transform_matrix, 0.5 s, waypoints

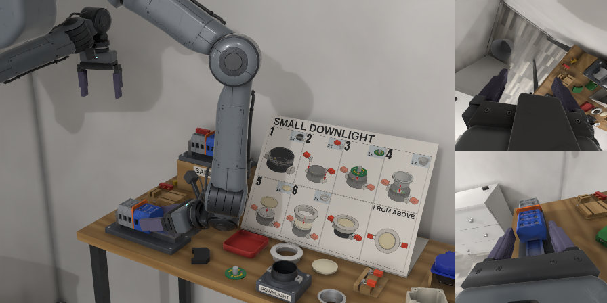R 119 -323 61, 33 89 -33, 94 -34 0, 70. L 460 -54 268, 0 0 -100, 0 -100 0, 94. Base. Camera -1054 -744 707, 91 19 -36, 20 -98 0
right matrix: 0.114 0.939 0.325 0.119 0.307 -0.345 0.887 -0.323 0.945 -0.002 -0.327 0.061; gripper: 0.070
left matrix: 1.000 0.000 0.000 0.460 0.000 -1.000 0.000 -0.054 0.000 0.000 -1.000 0.268; gripper: 0.094
base: 0.000 0.000 0.000

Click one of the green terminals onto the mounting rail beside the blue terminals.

right matrix: 0.328 0.835 0.442 0.134 0.169 -0.512 0.842 -0.328 0.930 -0.202 -0.308 0.133
